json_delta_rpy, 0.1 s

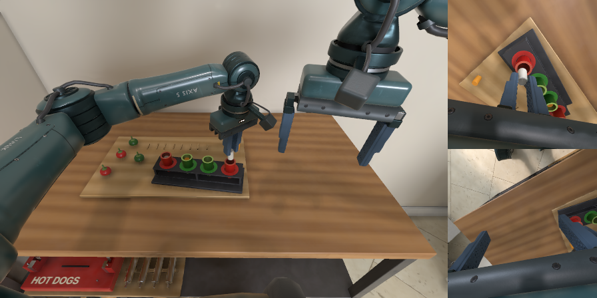R 387 -66 273, 0 0 -100, 0 100 0, 110. L 518 108 131, 6 8 -100, -78 63 1, 15. Base. Camera 111 21 481, 74 19 -65, 25 -97 0

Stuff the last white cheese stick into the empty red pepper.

{"left": {"position": {"x": -0.2, "y": 1.1, "z": -6.1}, "grip": 0.12}}
